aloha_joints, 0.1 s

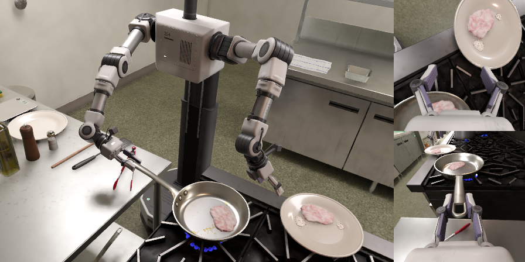R joints 83 -20 34 83 -68 52, 637 181 129, -11 95 -30, 99 12 0, 26. L joints 123 46 85 -72 -59 -9, 442 652 143, -33 40 -85, 45 86 23, 87. Torso joints 840. Camera 1325 843 917, -72 -42 -55, -55 83 8
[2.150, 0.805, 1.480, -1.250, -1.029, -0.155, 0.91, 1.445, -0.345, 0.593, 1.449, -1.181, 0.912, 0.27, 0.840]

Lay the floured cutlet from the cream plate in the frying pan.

[2.180, 0.897, 1.499, -1.429, -1.044, -0.322, 0.95, 1.447, -0.345, 0.595, 1.450, -1.180, 0.911, 0.17, 0.840]
